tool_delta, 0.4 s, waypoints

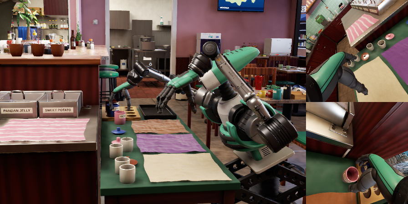R -158 349 1722, 0 100 -2, -95 1 31, 75, tips 15 1 125, 24 91 125, 6 92 125, -10 40 66, -22 39 59. L 84 237 1158, -1 100 0, 99 1 13, 96, tips 15 12 123, 21 -106 124, 4 -106 125, -13 -107 122, -28 -104 102. Base. Camera 432, 0 18 98, 100 -2 0

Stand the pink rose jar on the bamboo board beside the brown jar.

R500500525500500500492t500508500i500496500m500496500r500500499l500500500 L500500500 B500500500
